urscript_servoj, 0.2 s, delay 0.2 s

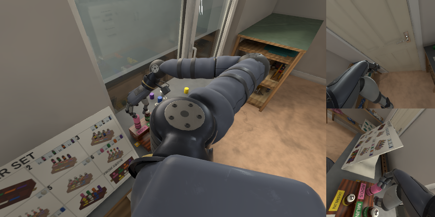R joints 92 125 -106 118 116 -53 -60, 272 -471 145, 4 2 -100, 77 63 4, 28, tips 15 22 124, 23 65 123, 6 65 123, -10 40 66, -21 39 60. L joints 104 67 -53 113 88 -107 43, 438 325 474, 0 0 -100, -100 0 0, 96, tips 15 12 123, 21 -106 124, 4 -106 125, -13 -107 122, -28 -104 102. Torso joints 712. Base. Head -77 46. Camera 65 -73 625, 16 -68 -72, -97 -22 0
servoj([1.6079, 2.1833, -1.8492, 2.0637, 2.0221, -0.9282, -1.0438]) # right
rq_move(182) # right
set_thumb([0.015, 0.022, 0.124]) # right
set_index([0.023, 0.065, 0.123]) # right
set_middle([0.006, 0.065, 0.123]) # right
set_ring([-0.010, 0.040, 0.066]) # right
set_little([-0.021, 0.039, 0.060]) # right
servoj([1.8123, 1.1692, -0.9327, 1.9755, 1.5294, -1.8721, 0.7509]) # left
rq_move(0) # left
set_thumb([0.015, 0.012, 0.123]) # left
set_index([0.021, -0.106, 0.124]) # left
set_middle([0.004, -0.106, 0.125]) # left
set_ring([-0.013, -0.107, 0.122]) # left
set_little([-0.028, -0.104, 0.102]) # left
set_torso([0.712])
set_base([0.000, 0.000, 0.0000])
set_head([-1.3452, 0.8039])

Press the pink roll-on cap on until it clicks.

servoj([1.5844, 2.1780, -1.8216, 2.0651, 1.9997, -0.9499, -1.0153]) # right
rq_move(131) # right
set_thumb([0.015, 0.020, 0.124]) # right
set_index([0.024, 0.082, 0.127]) # right
set_middle([0.007, 0.081, 0.127]) # right
servoj([1.8189, 1.1536, -0.9355, 1.9650, 1.5251, -1.8806, 0.7530]) # left
set_torso([0.710])
set_base([0.000, 0.000, -0.0001])
set_head([-1.3437, 0.8038])
